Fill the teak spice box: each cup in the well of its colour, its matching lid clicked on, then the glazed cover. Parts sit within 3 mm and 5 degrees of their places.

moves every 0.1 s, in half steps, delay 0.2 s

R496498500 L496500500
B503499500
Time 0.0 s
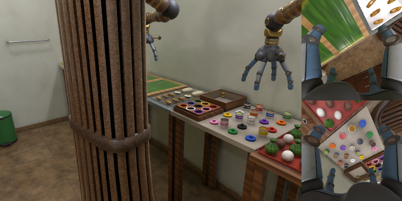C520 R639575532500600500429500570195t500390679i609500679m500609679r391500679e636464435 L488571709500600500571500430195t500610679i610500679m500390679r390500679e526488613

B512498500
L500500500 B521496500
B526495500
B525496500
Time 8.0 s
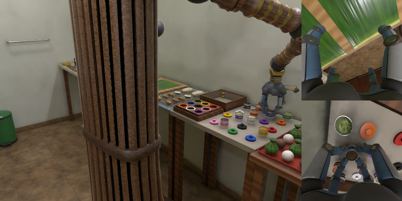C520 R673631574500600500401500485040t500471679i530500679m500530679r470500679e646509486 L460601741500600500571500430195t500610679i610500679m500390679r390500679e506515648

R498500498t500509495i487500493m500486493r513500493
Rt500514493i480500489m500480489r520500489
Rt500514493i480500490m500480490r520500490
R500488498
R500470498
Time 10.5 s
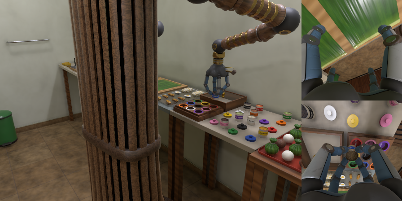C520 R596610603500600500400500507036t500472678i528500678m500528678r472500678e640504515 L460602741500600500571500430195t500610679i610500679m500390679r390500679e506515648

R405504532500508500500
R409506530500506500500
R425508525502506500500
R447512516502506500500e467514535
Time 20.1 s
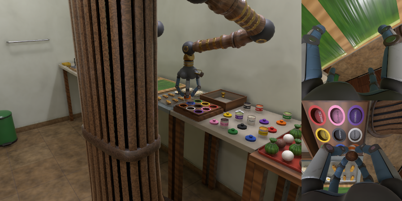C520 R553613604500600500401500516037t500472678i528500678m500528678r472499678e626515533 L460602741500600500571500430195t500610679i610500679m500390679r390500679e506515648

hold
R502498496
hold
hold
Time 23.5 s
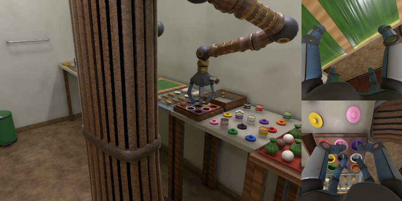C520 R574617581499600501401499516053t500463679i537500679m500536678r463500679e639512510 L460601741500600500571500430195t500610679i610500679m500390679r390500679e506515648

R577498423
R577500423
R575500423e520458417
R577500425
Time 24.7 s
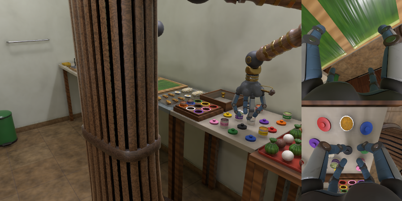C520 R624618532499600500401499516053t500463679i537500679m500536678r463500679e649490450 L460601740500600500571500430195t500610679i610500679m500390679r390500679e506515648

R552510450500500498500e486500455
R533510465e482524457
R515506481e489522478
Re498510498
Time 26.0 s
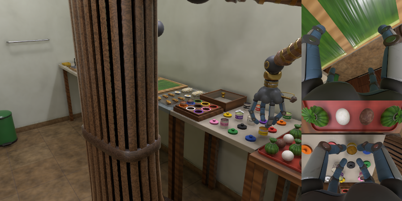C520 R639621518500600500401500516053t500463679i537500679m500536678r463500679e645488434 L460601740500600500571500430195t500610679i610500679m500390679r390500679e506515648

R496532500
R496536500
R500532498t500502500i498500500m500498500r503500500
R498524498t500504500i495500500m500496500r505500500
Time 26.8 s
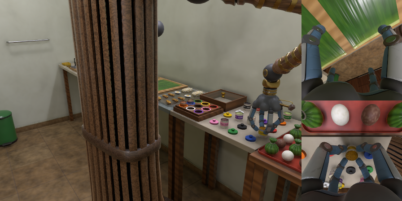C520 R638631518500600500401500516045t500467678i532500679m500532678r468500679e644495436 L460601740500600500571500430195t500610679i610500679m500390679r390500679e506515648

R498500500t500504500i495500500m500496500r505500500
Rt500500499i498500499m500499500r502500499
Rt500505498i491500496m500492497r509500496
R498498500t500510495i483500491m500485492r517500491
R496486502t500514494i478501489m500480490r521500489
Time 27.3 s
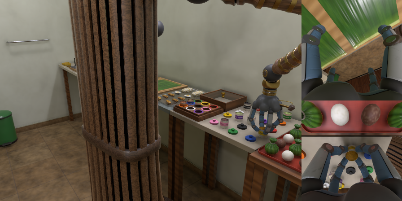C520 R638631518500600500401500516041t500470679i530500680m500530679r470500680e644495436 L460601740500600500571500430195t500610679i610500679m500390679r390500679e506515648

R492472510
R479468535i480500490m500482491r520501490
R465468560
R451472578
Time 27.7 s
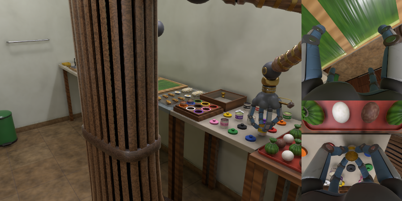C520 R637627520500600500401500516037t500472678i528500678m500528678r472499679e644494436 L460601740500600500571500430195t500610679i610500679m500390679r390500679e506515648

R448476586m501482491
R446478590
R446478590e512518592
R446480588e508518594
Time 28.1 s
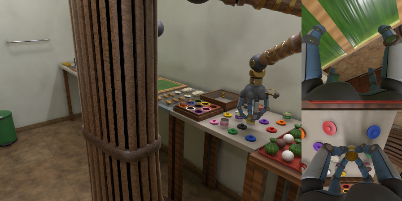C520 R627622538500600500401500516037t500472678i528500678m500528678r472499679e647496449 L460601741500600500571500430195t500610679i610500679m500390679r390500679e506515648

R446482590e502524594
R446484590e498522596
R448484590e494520596
R446486590e490520597
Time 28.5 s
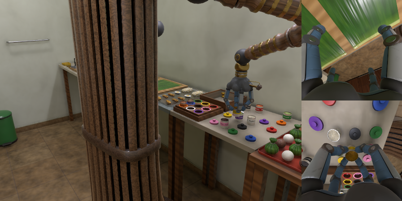C520 R616618558500600500401500516037t500472678i528500678m500528678r472500679e649501468 L460601741500600500571500430195t500610679i610500679m500390679r390500679e506515648

R448486588e484520597
R448486588e480516597
R448488588e474514599
R448490590e470514597
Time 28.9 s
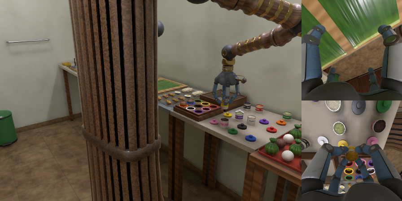C520 R604615578500600499401500516037t500472678i528500678m500528678r472500679e647504489 L460601741500600500571500430195t500610679i610500679m500390679r390500679e506515648

R448490590e466514594
R448492586e462514590
R451496580e460512584
R463500560e465510564
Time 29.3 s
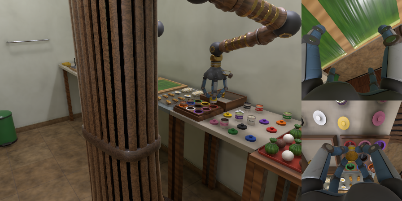C520 R593613599500600499401500516037t500472678i528500678m500528678r472500679e641507511 L460602741500600500571500430195t500610679i610500679m500390679r390500679e506515648

R476504539e474510541
R491504516
hold
hold
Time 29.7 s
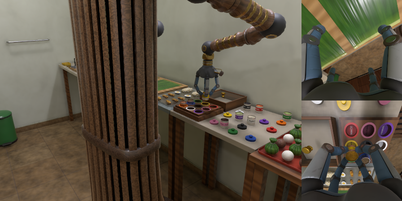C520 R585614612500600499401500516037t500472678i528500678m500528678r472500679e634509525 L460602741500600500571500430195t500610679i610500679m500390679r390500679e506515648

R500498496t500512494i480498490
hold
R498498498
R500508498
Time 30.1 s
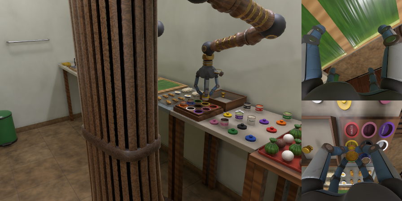C520 R586614611500600500401500516037t500472678i528500678m500528678r472500679e633509525 L460601741500600500571500430195t500610679i610500679m500390679r390500679e506515648

R500528496
R500540496
R500538496
R500530498
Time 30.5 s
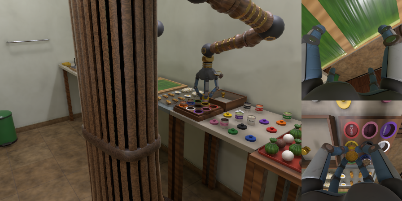C520 R585618611500600500401500516037t500472678i528499678m500528678r472500679e633511525 L460602741500600500571500430195t500610679i610500679m500390679r390500679e506515648

R502522498
R500520498
R500512498e494504506
R498508498t500507497i490500496m500491497r510501496e496500506
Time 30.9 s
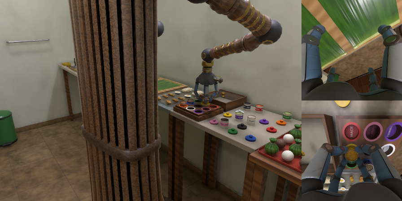C520 R586625611500600500401500516037t500471678i528499678m500528677r472499678e630515525 L460602741500600500571500430195t500610679i610500679m500390679r390500679e506515648

Rt500501500i499500500m500499500r501500500
R500500496t500499500i501500500m500501500r499500500
Rt500498500i501500500m500501500r498500500
Rt500498499i502500499m500502499r498500499
Rt500497499i502500499m500502499r498500499
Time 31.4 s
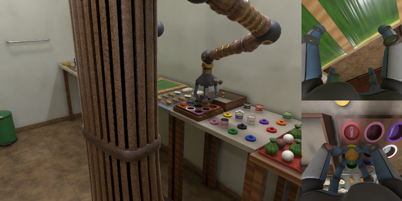C520 R585627612500600500401500516040t500470679i530499679m500530678r470499679e630516526 L460602741500600500571500430195t500610679i610500679m500390679r390500679e506515648

Rt500495500i507500500m500506500r494500500
Ri506501500
hold
R502498496i501501500r498501500
hold
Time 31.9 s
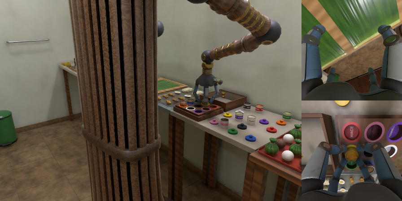C520 R585627612500600500401500516050t500465678i535499679m500534678r465499679e630516526 L460602741500600500571500430195t500610679i610500679m500390679r390500679e506515648

hold
R500500496
Rm500501500
R500496496
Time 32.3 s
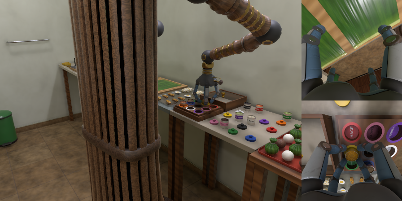C520 R586627611500600500401500516053t500464679i537500679m500536678r464500679e630516526 L460602741500600500571500430195t500610679i610500679m500390679r390500679e506515648

R500480498
R504464498t500501500i498500500m500498500r502500500
R518462495t500503499i495500499m500496499r504500499
R538466494t500501500i498500500m500499500r502500500
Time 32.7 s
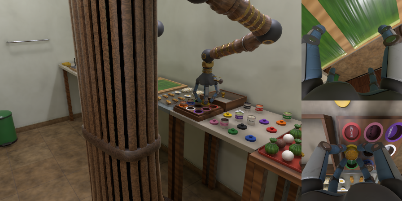C520 R586624611500600500401500516053t500464679i537500679m500537678r464500679e631515525 L460602741500600500571500430195t500610679i610500679m500390679r390500679e506515648

R568474493t500503499i495500498m500495498r505500498
R592482492t500507497i489500495m500489495r511500495e523478473
R604488492t500501500i498500500m500499500r501500500e521480473
R606492491t500497501i504500502m500504502r496500502e517486473
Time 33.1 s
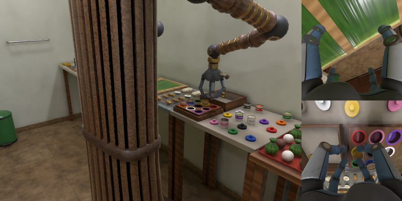C520 R597618610500600500401500516047t500466678i532500678m500533677r468500678e635511521 L460602741500600500571500430195t500610679i610500679m500390679r390500679e506515648

R606496489e513492477
R604498490e509496484
R606500489e507498486
R604502492t500500501e504500492
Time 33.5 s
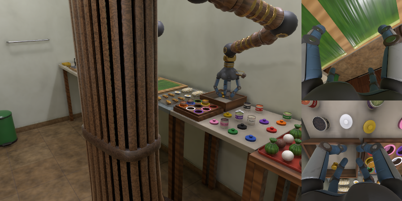C520 R620617609500600500401500516049t500465678i533500678m500534678r467500678e639507514 L460602741500600500571500430195t500610679i610500679m500390679r390500679e506515648

R602506492e500502496
R594510492e494508504
R572514491e492512508
R546516492e493510512
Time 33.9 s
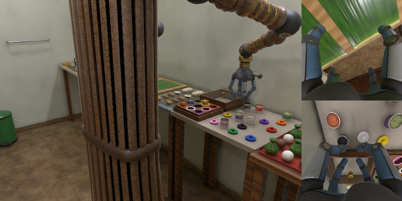C520 R643618608500600500401500516050t500465679i534500679m500535678r466500679e641506511 L460601741500600500571500430195t500610679i610500679m500390679r390500679e506515648

R520510495e493508512
R504500498
hold
hold
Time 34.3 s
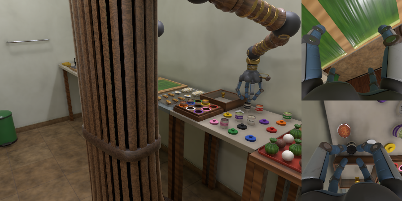C520 R652621607500600500401500516050t500465679i534500679m500535678r466500679e640508511 L460601741500600500571500430195t500610679i610500679m500390679r390500679e506515648

R502516496
R502532496
R500538496
R500532496t500503499i498500500m500498500r502500500
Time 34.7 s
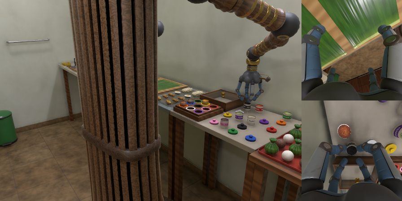C520 R652623607500600500401500516050t500465679i534500679m500535678r466500679e640508511 L460602741500600500571500430195t500610679i610500679m500390679r390500679e506515648

R500522498t500506499i496500500m500496500r504500500
R498514498t500505500i495500500
R498508498t500504500i495500500m500496500r505500500
Rt500504500i495500500m500496500r505500500
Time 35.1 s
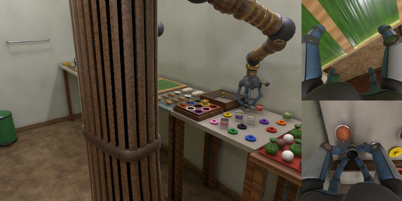C520 R652630607500600500401500516044t500469678i532500679m500533678r468500679e638513513 L460602741500600500571500430195t500610679i610500679m500390679r390500679e506515648

R500500496t500505500i499500500m500496500
Rt500503499i495500498m500496498r504500498
Rt500507496i487500494m500488494r512500494
Rt500512493i480500490m500481490r519500490
Rt500513493i479500489m500480490r520500489
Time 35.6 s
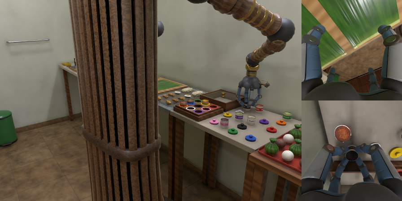C520 R652631607500600500401500516039t500472679i529500679m500530679r471500679e637514513 L460602741500600500571500430195t500610679i610500679m500390679r390500679e506515648

Ri480500490r519500490
R500486498
R498468498m499481491
R490450496e512474497
R474438493e518464493
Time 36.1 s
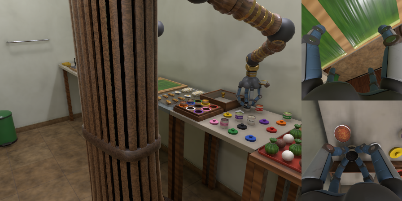C520 R652630607500600500401500516037t500473678i528500678m501529678r472500678e637513513 L460602741500600500571500430195t500610679i610500679m500390679r390500679e506515648

R450436492
R420448493
R400462492
R393474491e500490508
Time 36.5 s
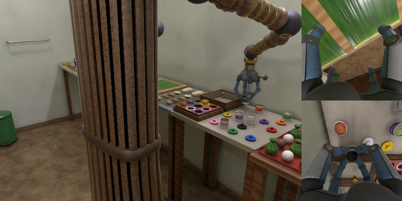C520 R646618606501600500401501516036t500473678i528500678m500529678r472500678e642506509 L460602741500600500571500430195t500610679i610500679m500390679r390500679e506515648

R393480491
R392486491
R390492491
R392494491e485510531
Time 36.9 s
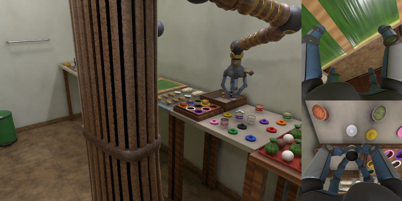C520 R624611605501600500401501516036t500473678i528500678m500529678r472500678e643503508 L460601741500600500571500430195t500610679i610500679m500390679r390500679e506515648

R391498489e483510535
R392500491e480516537
R393504491e476522537
R395508490e474524539
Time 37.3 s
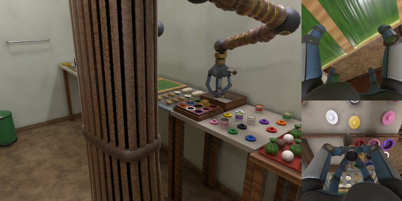C520 R599610603501600500401501516036t500473678i528500678m500529678r472500678e641505514 L460602741500600500571500430195t500610679i610500679m500390679r390500679e506515648

R412512492e473524535
R438514493e477522527
R466512493
R486506495500500502500
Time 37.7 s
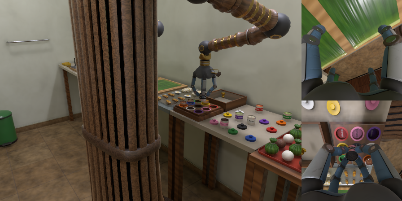C520 R577612602501600500401501516036t500473678i528500678m500529678r472500678e635509521 L460602741500600500571500430195t500610679i610500679m500390679r390500679e506515648

hold
hold
R500518498
R500538498
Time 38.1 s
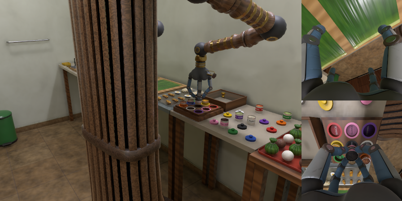C520 R573614601500600500401500516036t500473678i528500678m500529678r472500678e634511523 L460602741500600500571500430195t500610679i610500679m500390679r390500679e506515648

R500540498
R500532498
R500526496
R500520496
